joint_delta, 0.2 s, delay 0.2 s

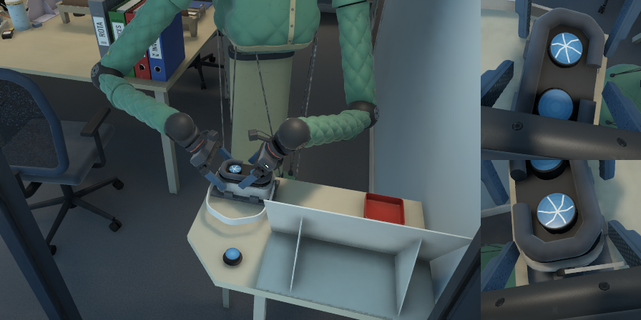R joints -4 46 -19 122 -113 60 -39, 559 -220 53, 26 65 -72, 93 -37 0, 110. L joints 23 10 -43 104 57 -93 125, 586 -159 76, -23 -56 -79, -93 37 0, 110. Torso joints 813. Camera 1489 -295 855, -77 10 -63, 12 99 0

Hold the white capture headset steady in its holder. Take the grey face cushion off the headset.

R500501501500502500500460 L500501499502497500500460
